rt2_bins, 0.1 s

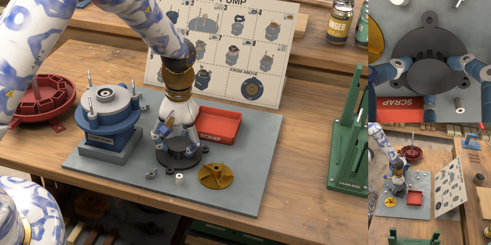R 492 -203 845, 1 0 -100, 51 86 0, 52, tips 0 -34 146, 30 17 146, -29 17 146. Base. Camera -247 -452 1530, 75 24 -62, 31 -95 1

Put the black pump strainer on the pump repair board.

0 128 129 127 128 128 128 188 128 128 128 128 128 128 128 128 128 128 128 128
